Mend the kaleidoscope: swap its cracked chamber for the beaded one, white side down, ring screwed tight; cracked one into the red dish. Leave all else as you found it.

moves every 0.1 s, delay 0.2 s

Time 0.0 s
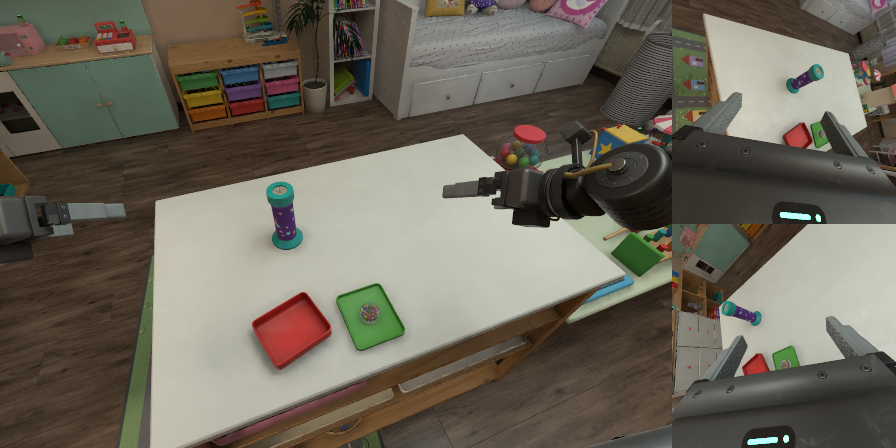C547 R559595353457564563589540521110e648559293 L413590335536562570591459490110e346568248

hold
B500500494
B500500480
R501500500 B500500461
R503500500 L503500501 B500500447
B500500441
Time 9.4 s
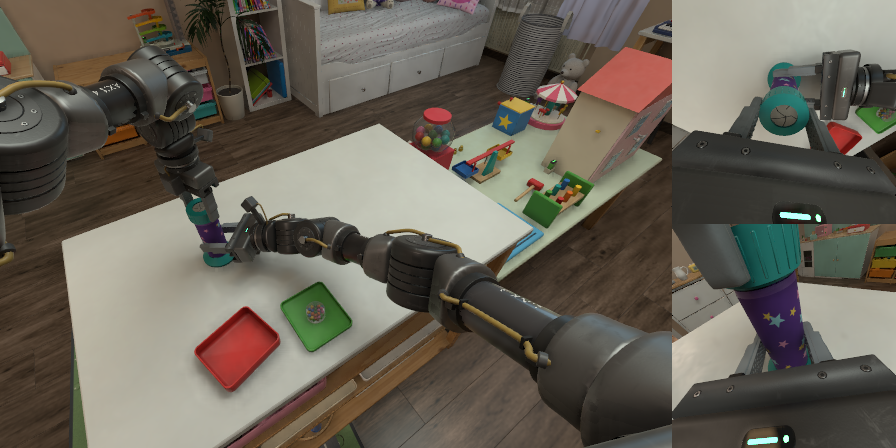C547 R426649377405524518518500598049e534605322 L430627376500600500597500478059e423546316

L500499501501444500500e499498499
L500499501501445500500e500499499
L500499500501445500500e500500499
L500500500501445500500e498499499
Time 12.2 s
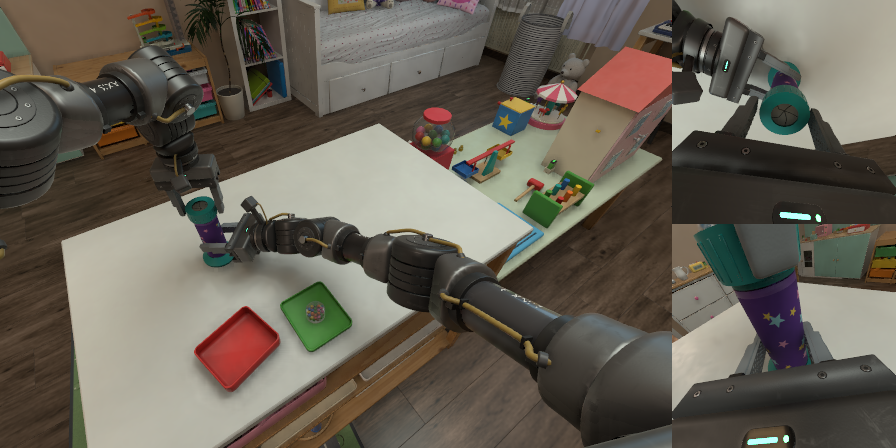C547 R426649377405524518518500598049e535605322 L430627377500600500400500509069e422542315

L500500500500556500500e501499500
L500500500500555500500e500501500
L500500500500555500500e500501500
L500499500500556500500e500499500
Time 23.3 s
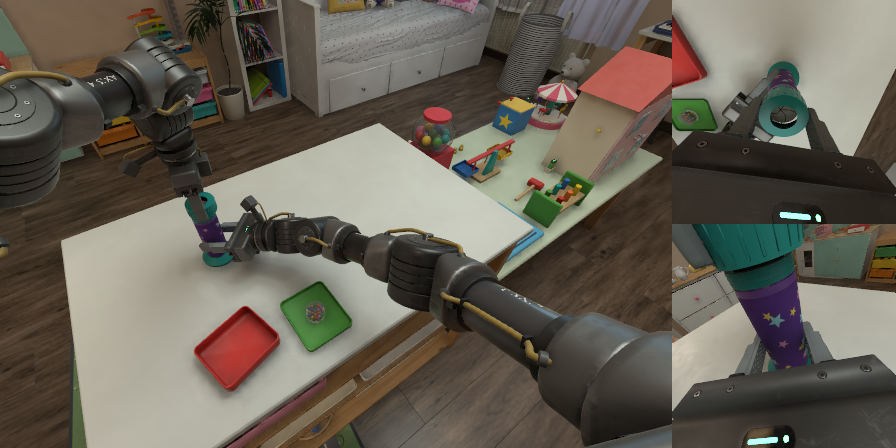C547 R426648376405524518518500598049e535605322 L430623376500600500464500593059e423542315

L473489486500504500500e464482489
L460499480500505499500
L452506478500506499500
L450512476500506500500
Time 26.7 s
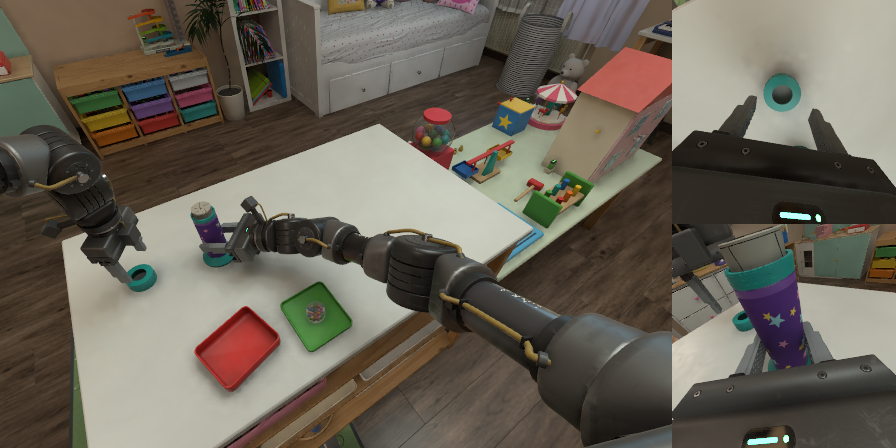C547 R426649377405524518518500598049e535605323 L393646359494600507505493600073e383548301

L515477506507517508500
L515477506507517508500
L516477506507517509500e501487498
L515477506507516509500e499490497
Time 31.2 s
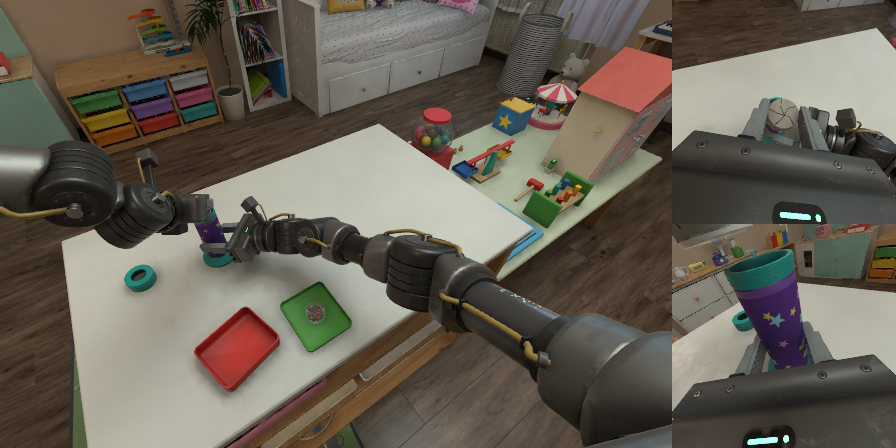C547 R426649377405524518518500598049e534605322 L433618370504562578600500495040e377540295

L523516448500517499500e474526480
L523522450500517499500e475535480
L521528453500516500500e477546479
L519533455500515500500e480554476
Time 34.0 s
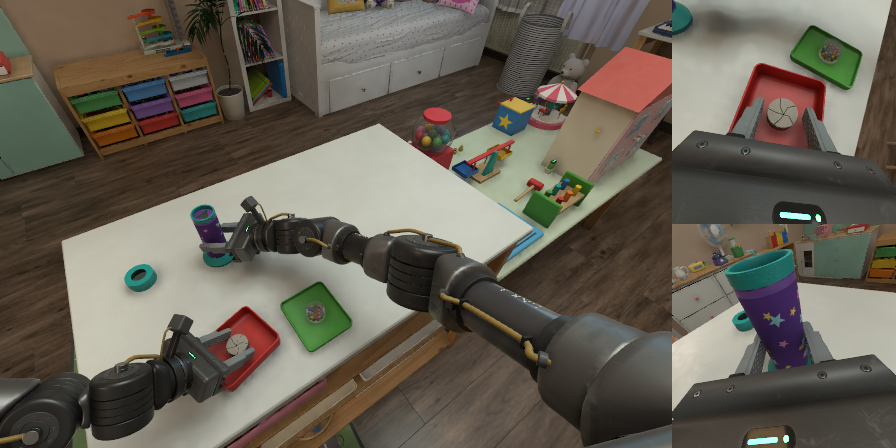C547 R426649377405524518518500598049e535605322 L455656317546563563580500441055e361589268

L510469523498497501500e512462538
L520482538498495502500e529464555
L527496544497494503505e542472559
L538503536496494503500e556479560
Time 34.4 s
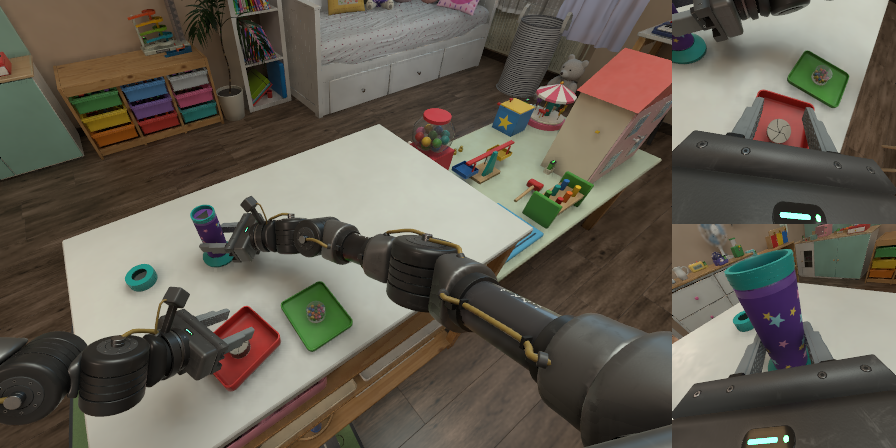C547 R426649377405524518518500598049e535605323 L459644326543564563583500444055e366576282

L546505522496493502511e566484557
L551506504496493502500e574489551
L550507492497494502503e578492542
L542505488498495502500e569496532
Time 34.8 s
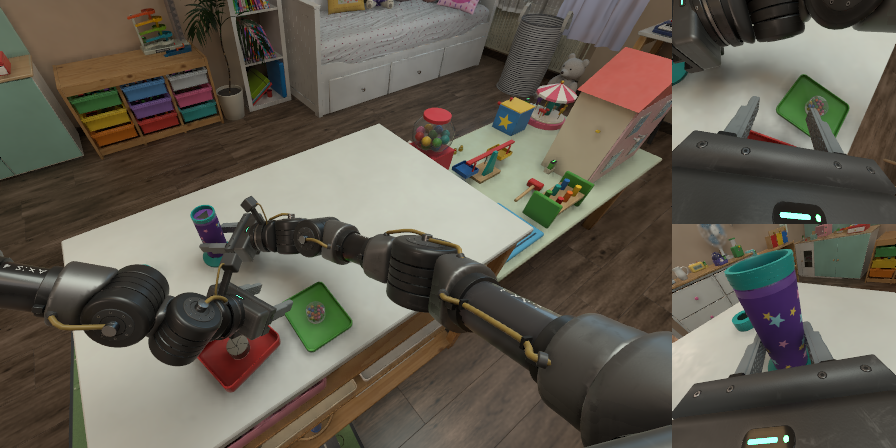C547 R426649377405524518518500598049e535605322 L477646336535569563587500452066e391569305

L530504490498496501500e554498520
L515502494
L504501498
hold
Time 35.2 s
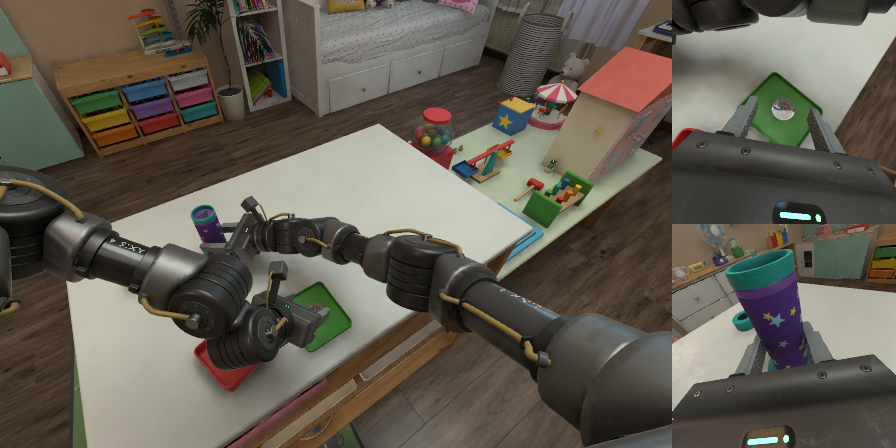C547 R426649377405524518518500598049e534605322 L490648332531571563590500456069e413568314

hold
L502511504500500500495
L504521509500500501490
L503525511
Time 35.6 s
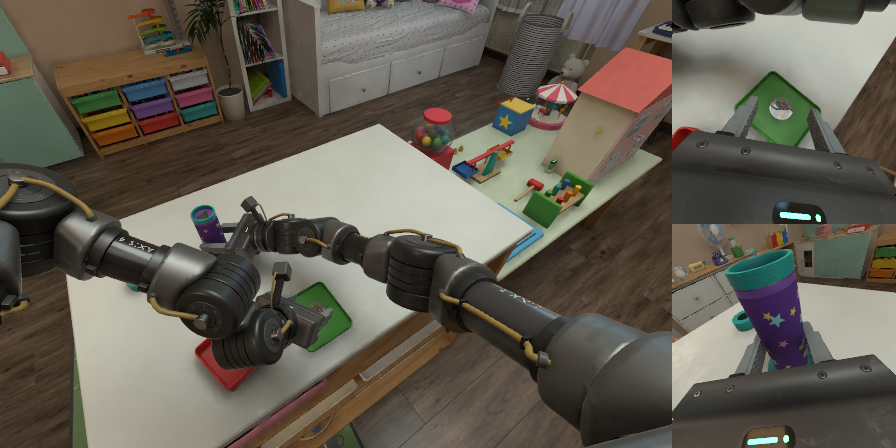C547 R426649377405524518518500598049e534605322 L490649333531571563590500456066e413569313

L503520510
L502513505
hold
hold
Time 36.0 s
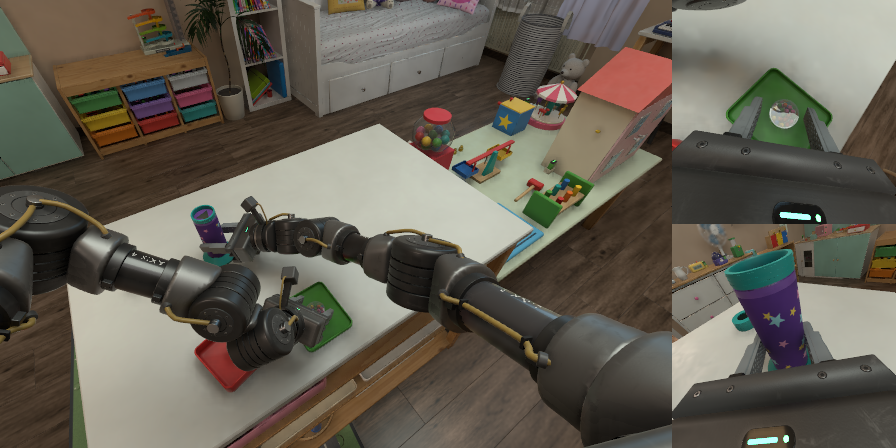C547 R426649377405524518518500598049e535605322 L492658337530571563590501456059e413576312

L499499500500500500478
hold
hold
hold
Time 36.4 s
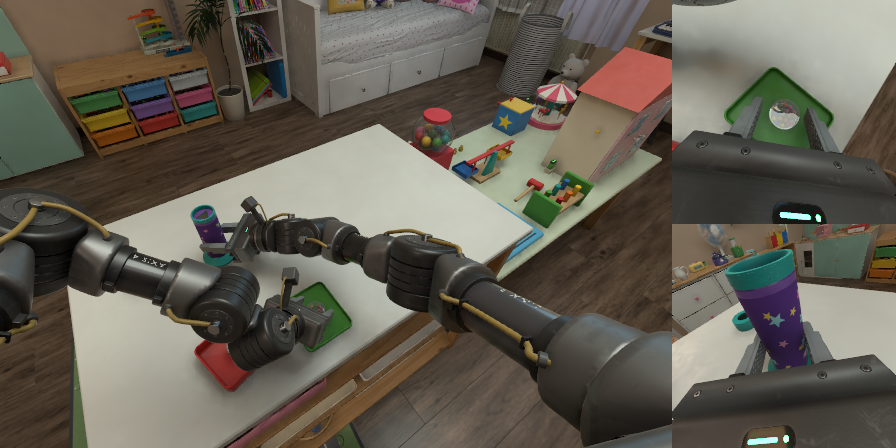C547 R426649377405524518518500598049e535605322 L491658337530571563590500456058e413576312

hold
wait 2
L501500499500500500496
hold
hold
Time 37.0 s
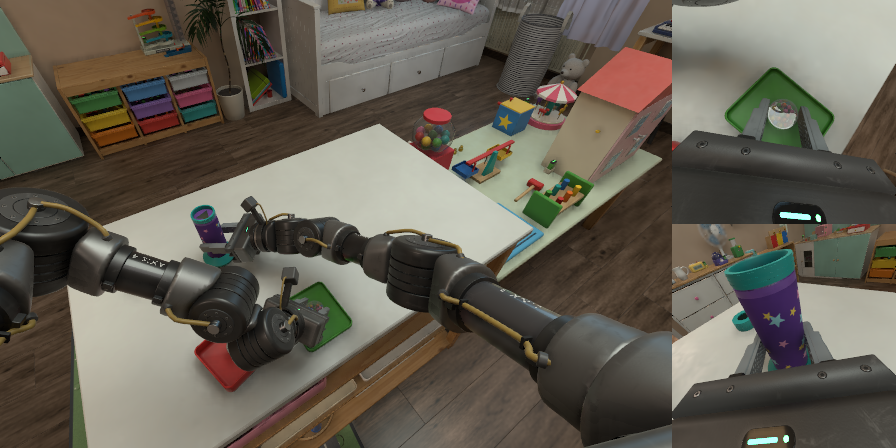C547 R426649377405524518518500598049e535605322 L492658337530571563590500456040e413576312

L500500500
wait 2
L499486500
L497472500500499500500
L487462500500497500500e496470505
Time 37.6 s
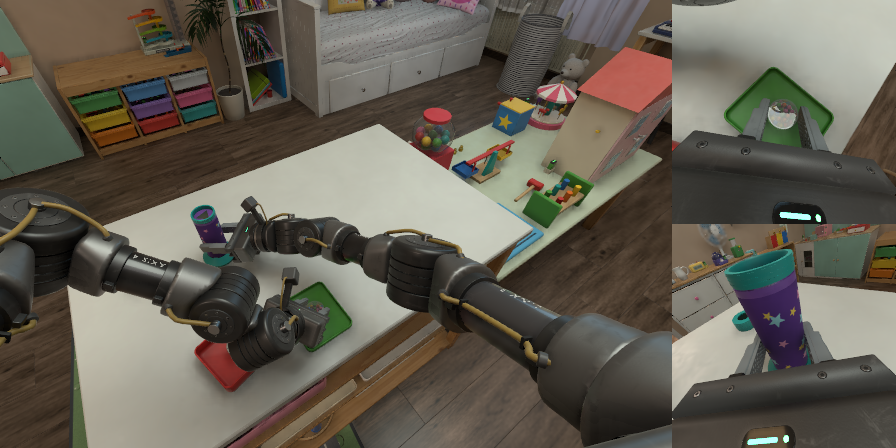C547 R426649377405524518518500598049e534605322 L491658337530572563590500456039e413575312

L475460500500494500500e493464504
L463462502500492500500e487459500
L456467502500490500500
L453469504500489501500
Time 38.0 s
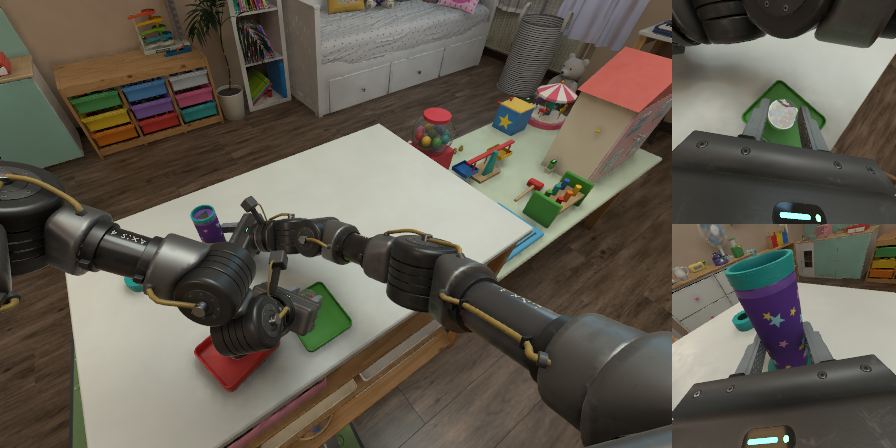C547 R426649377405524518518500598049e534605322 L484642337528571565592500461039e409561313

L454469507500489501500
L456472515500488500500
L458474524500487500500
L464478533500488500500e479477487
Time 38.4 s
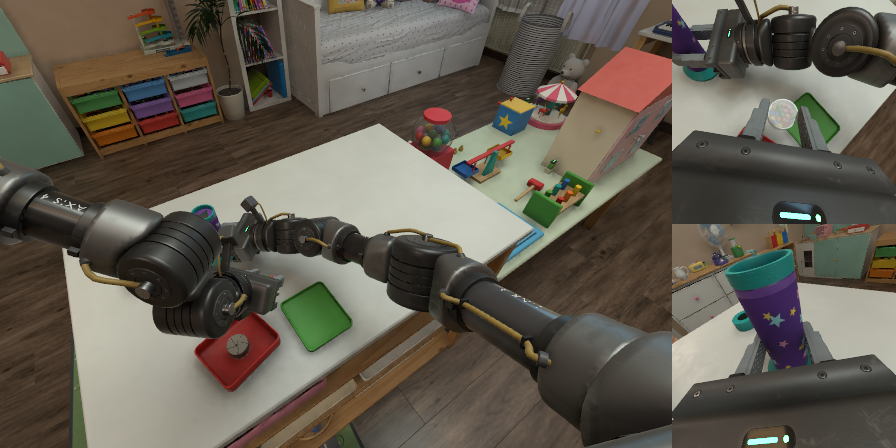C547 R426648377405524518518500598049e535605322 L466629339518571568597500475039e400546309

L470481541500488500500
L473485546500488500500
L475487547500489500500
L470489544500491500500
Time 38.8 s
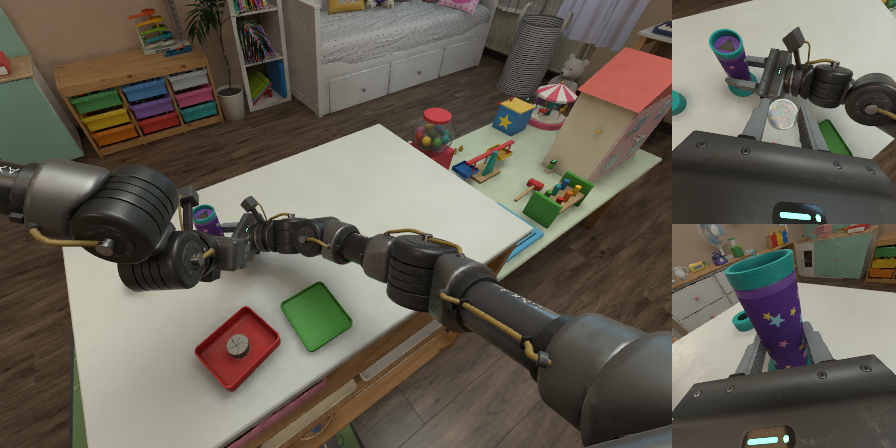C547 R426649377405524518518500598049e535605322 L450620356504571570600500495039e393539305

L466491539501494500500
L463494532501497500500e481502489
L465498526
L476506517
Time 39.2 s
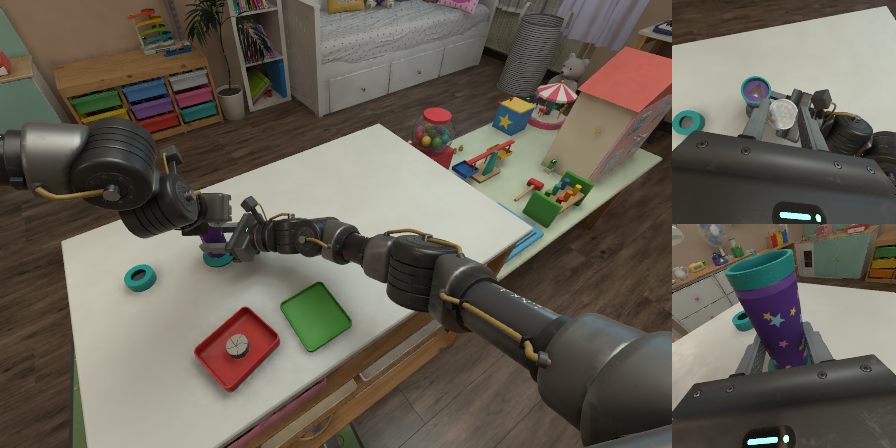C547 R426649377405524518518500598049e535605322 L438616372497571570600500504039e386540301

L487514508
L496512502
hold
hold
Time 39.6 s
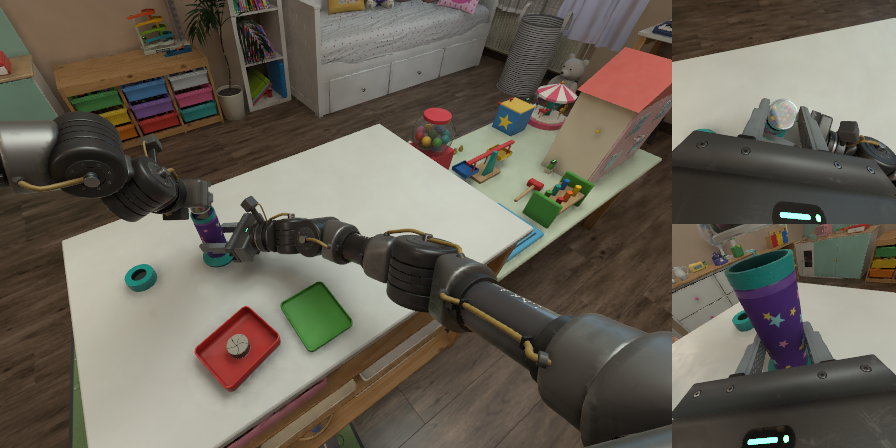C547 R426649377405524518518500598049e535605322 L430620378497571570600500505039e383543299

hold
hold
hold
L501499500
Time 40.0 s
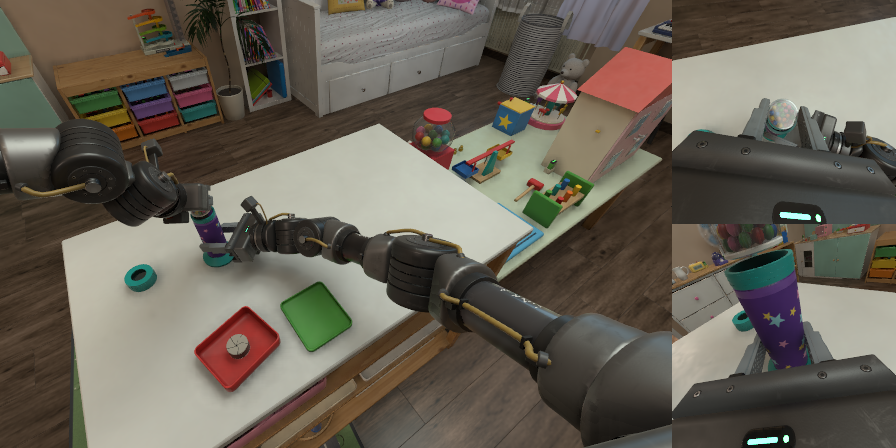C547 R426649377405524518518500598049e535605322 L430620378497571570600500504039e383544299

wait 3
L501501500
L501503499
L501505499
L501506499
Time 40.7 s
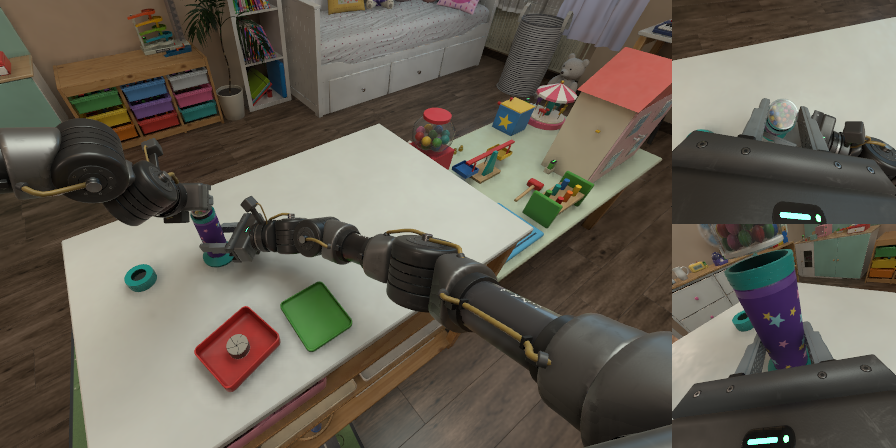C547 R426649377405524518518500598049e535605322 L430620378497571570600500504039e383544300

L500506500
L500506500
L500505500
L500505500
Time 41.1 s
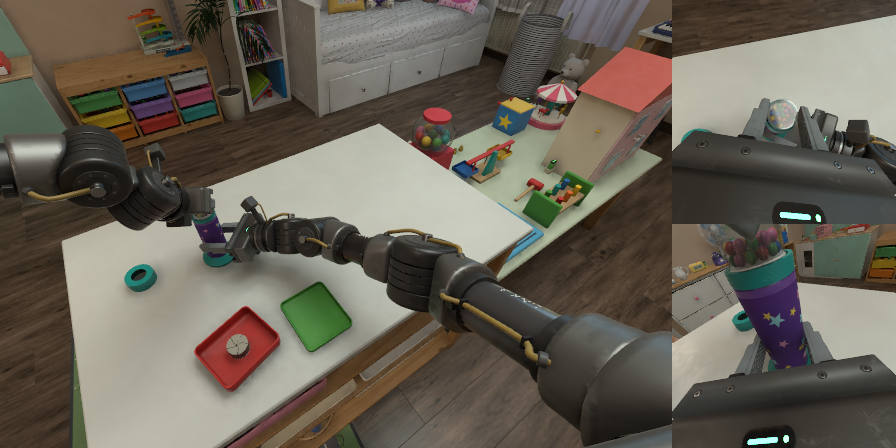C547 R426649377405524518518500598049e535605322 L430623378497571570600500505039e383546300

hold
L500502499
hold
hold
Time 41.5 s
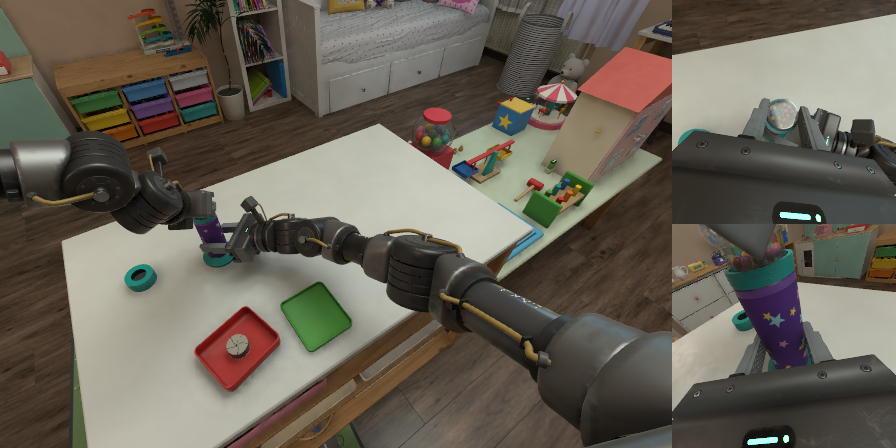C547 R426649377405524518518500598049e534605322 L430624378497571570600500505039e383547300

L500502500499500500516
hold
hold
hold
L500495498
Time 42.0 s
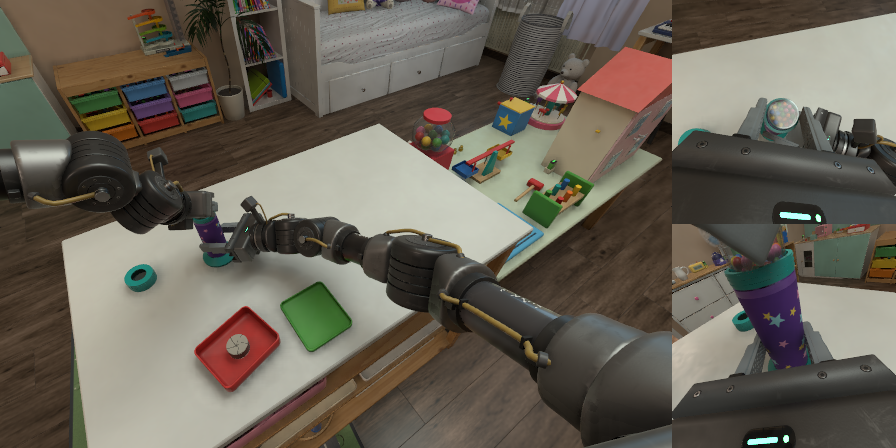C547 R426649377405524518518500598049e535605322 L430625378497571570600500505055e383547300

L500482494
L495473490498499500506
L481477486493496498500e490475488
L466489482487493497506
